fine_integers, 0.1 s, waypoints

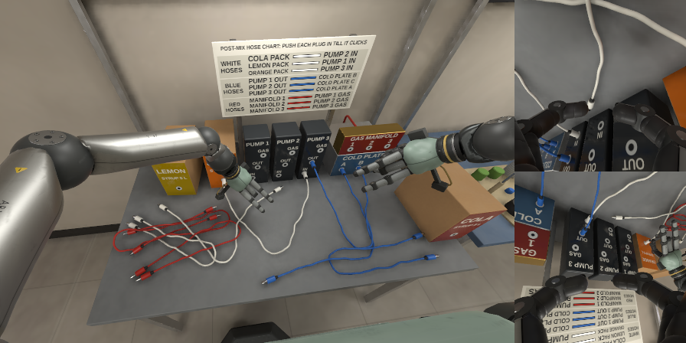R 489 -389 331, 55 37 -75, -57 82 -1, 25, tips 0 -22 129, 23 103 129, 0 21 130, -23 103 129. L 606 -40 104, 14 -34 -93, 81 57 -9, 24, tips 0 22 129, 23 -103 129, 0 -20 130, -23 -102 129. Base. Camera 133 -13 741, 66 -8 -75, -13 -99 0
48872,-38942,33099,-7328,23233,2658,2485,0,-2203,12867,2303,10288,12882,0,2052,13038,-2303,10313,12866,60574,-3983,10435,12838,25237,-3528,2440,0,2214,12899,2303,-10256,12916,0,-1996,13040,-2303,-10239,12935,0,0,0

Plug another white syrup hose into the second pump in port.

48853,-38803,33184,-7336,23228,2663,2603,0,-2257,12790,2303,10372,12881,0,1992,13066,-2303,10334,12898,61666,-7534,7762,13033,25166,-3565,2440,0,2204,12904,2303,-10308,12871,0,-2021,13052,-2303,-10230,12897,2,-27,-5
